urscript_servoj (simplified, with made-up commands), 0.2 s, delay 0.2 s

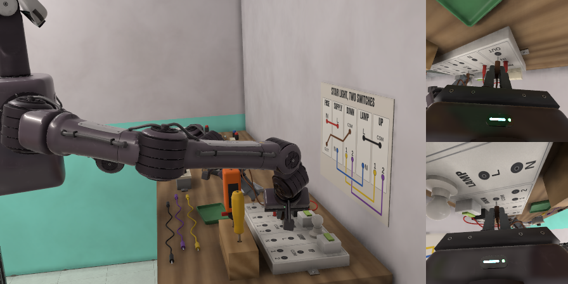R joints 78 42 -88 53 -52 32 41, 677 -236 71, 28 64 -71, -92 40 0, 10. L joints 44 0 -26 63 -50 -47 33, 676 -69 74, 46 -50 -74, 74 67 1, 11. Torso joints 692. Base. Camera 107 -1181 546, 36 90 -23, 92 -38 -5
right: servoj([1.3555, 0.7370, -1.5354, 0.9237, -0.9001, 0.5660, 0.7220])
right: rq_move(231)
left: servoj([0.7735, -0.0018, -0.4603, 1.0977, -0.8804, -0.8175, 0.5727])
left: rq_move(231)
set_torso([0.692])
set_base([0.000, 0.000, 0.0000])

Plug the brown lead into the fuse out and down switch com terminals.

right: servoj([1.3545, 0.7316, -1.5372, 0.9160, -0.8986, 0.5682, 0.7205])
right: rq_move(255)
left: servoj([0.7861, -0.0107, -0.4563, 1.0730, -0.8875, -0.8211, 0.5746])
left: rq_move(255)
set_base([0.000, 0.000, -0.0003])
